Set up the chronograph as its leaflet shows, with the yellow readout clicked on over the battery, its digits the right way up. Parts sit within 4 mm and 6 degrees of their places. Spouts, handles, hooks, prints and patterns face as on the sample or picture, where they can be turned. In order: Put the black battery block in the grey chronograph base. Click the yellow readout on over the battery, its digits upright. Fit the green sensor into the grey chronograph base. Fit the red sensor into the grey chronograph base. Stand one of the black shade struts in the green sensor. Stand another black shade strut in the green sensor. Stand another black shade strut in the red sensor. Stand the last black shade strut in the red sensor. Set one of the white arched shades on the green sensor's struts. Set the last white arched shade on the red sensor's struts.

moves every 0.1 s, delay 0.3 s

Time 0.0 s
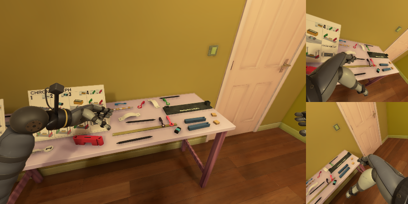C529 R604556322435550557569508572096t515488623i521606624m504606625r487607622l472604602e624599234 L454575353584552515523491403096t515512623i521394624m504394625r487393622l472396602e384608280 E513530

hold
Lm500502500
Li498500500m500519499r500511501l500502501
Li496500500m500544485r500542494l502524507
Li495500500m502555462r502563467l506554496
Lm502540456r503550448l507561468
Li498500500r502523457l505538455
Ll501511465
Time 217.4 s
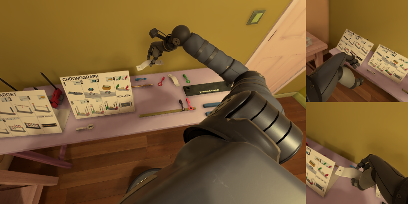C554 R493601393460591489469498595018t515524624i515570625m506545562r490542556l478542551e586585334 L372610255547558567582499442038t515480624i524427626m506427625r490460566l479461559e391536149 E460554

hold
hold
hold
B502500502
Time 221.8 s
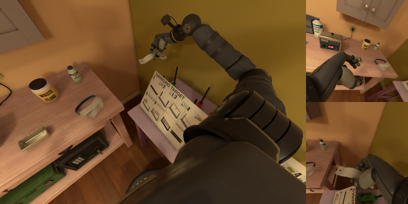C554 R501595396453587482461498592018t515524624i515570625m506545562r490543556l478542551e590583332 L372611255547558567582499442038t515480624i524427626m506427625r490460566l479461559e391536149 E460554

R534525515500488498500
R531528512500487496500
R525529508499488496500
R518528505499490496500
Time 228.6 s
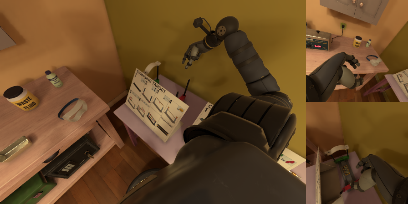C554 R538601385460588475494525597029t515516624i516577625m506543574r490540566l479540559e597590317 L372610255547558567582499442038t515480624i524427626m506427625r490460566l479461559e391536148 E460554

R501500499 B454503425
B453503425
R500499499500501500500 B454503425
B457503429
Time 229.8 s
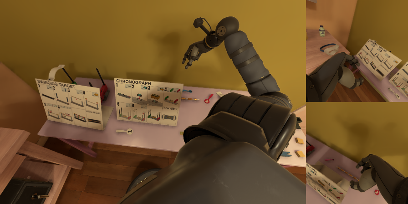C554 R538601385459588476495524597029t515516624i516577625m506543574r490540566l479540559e598590316 L372610255547558567582499442038t515480624i524427626m506427625r490460566l479461559e390536149 E460554

hold
hold
hold
hold
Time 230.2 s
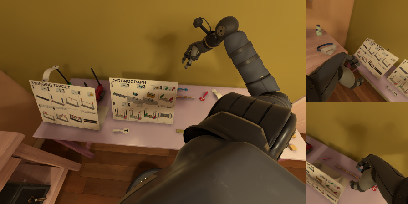C554 R538601385459588475494524597029t515516624i516577625m506543574r490540566l479540559e600590314 L372610255547558567582499443038t515480624i524427626m506427625r490460566l479461559e390536149 E460554

hold
hold
hold
hold
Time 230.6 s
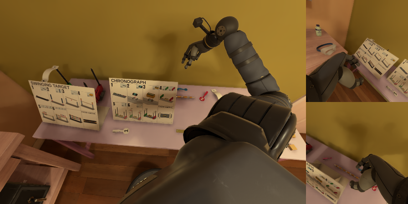C554 R538601385459588475494524597029t515516624i516577625m506543574r490540566l479540559e600590314 L372610255547558567582499442038t515480624i524427626m506427625r490460566l479461559e390536149 E460554

R502505503499503499500t500499500i500501500
R504512507498507498500
R507520512497511497500
R510526515496513495500
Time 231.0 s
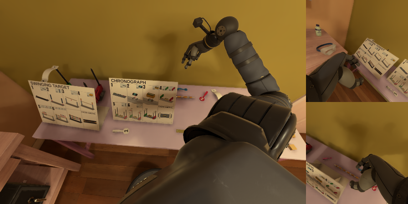C554 R538601385459588475494525597029t515516624i516577625m506543574r490540566l479540559e600590314 L372610255547558567582499442038t515480624i524427626m506427625r490460566l479461559e391536149 E460554

R514529515497515494500
R517530514497517494500
R519531512498517494500
R521530511499517494500
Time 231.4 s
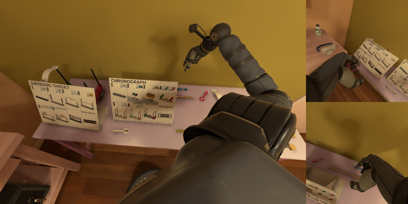C554 R542611391461589477513529595030t515515624i516578625m506543574r490540566l479540559e600589315 L372610255547558567582499443038t515480624i524427626m506427625r490460566l479461559e390536149 E460554

R523530509500517494500
R524530507501517494500e501504494
R527530504502517494500
R529528502503517494500
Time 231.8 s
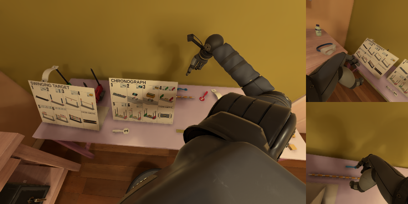C554 R551625396464592485539530587030t515515624i516578625m506543574r490540566l479540559e600590314 L372610255547558567582499443038t515480624i524427626m506427625r490460566l479461559e390536149 E460554

R531527500504517494500
R533527498504516494500
R534526495505516495500
R536524493507517496500
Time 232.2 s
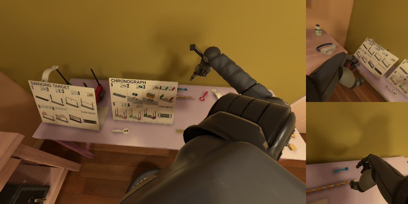C554 R563638399469595497563523574030t515515624i516578625m506543574r490540566l479540559e600593310 L372610255547558567582499442038t515480624i524427626m506427625r490460566l479461559e390536149 E460554

R539523490508516496500e501512475
R540522488508516497500e501511474
R541520486509516498500e499513472
R542519484510515498500e497514469
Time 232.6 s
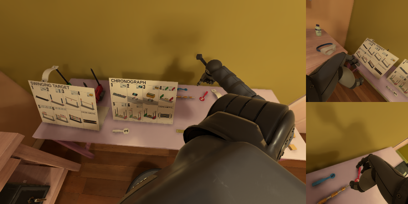C554 R579649397477597512581512558030t515515624i516578625m506543574r490540566l479540559e599600302 L372611255547558567582499442038t515480624i524427626m506427625r490460566l479461559e390536149 E460554

R544518481510514499500e496513468
R544516480510514500500e495511469
R540514481509513500500e494510474
R533512484508510501500e494508479
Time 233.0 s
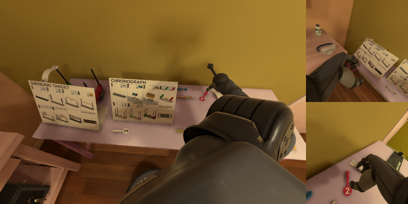C554 R598658391485594530592503538030t515515624i516578625m506543574r490540566l479540559e599605289 L372610255547558567582499442038t515480624i524427626m506427625r490460566l479461559e390536149 E460554

R523509490506507501500
R514506496504504500500
R506505499
R501503501500501500500
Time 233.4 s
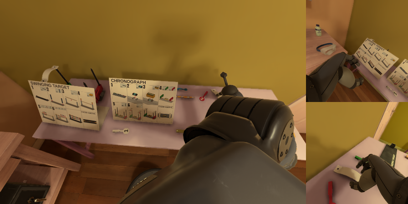C554 R615663384490589544598500522030t515515624i516578625m506543574r490540566l479540559e597609278 L372610255547558567582499442038t515480624i524427626m506427625r490460566l479461559e390536149 E460554

hold
hold
hold
R499502506
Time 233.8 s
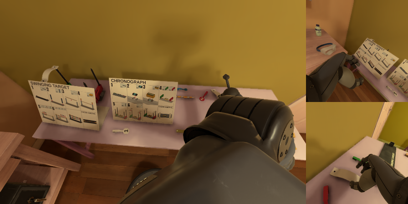C554 R617665384491588546598500519030t515515624i516578625m506543574r490540566l479540559e596610276 L372610255547558567582499442038t515480624i524427626m506427625r490460566l479461559e390536149 E460554

R498505513
R496509517
R496512518
R498513511
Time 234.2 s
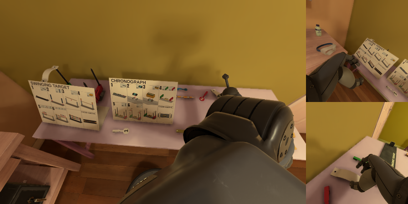C554 R617666385491588546598500519030t515515624i516578625m506543574r490540566l479540559e595611278 L372610255547558567582499442038t515480624i524427626m506427625r490460566l479461559e390536150 E460554

R500511503t500504500i500496500
R499508500t500505500i500495500
R500504500
Rt500504500i500495500
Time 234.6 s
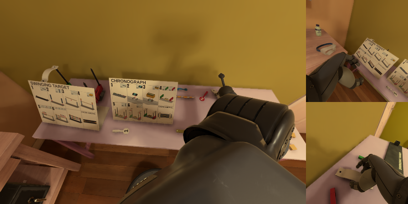C554 R616671391491588546598500519030t515515624i516578625m506543574r490540566l479540559e593613284 L372610255547558567582499442038t515480624i524427626m506427625r490460566l479461559e391536149 E460554

R500500500t499504500i499496500
Ri499495500
Rt500504500i500495500
Rt500501500i500498500
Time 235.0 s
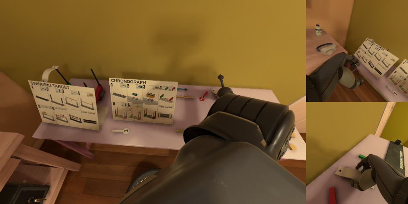C554 R616673391491588546598500519022t515521624i516572625m506543574r490540566l479540559e591614285 L372610255547558567582499442038t515480624i524427626m506427625r490460566l479461559e390536149 E460554

Rt501506499i501494499m500500499r500500499l500500499
R500497500t501508498i501492498m500500497r500500497l500500497e504497500
R500492500e505495499
R500487500t501509499i501490498m500500497r500500497l501500497e505495498
R500486500m500500497r500500497l501501498e505496498
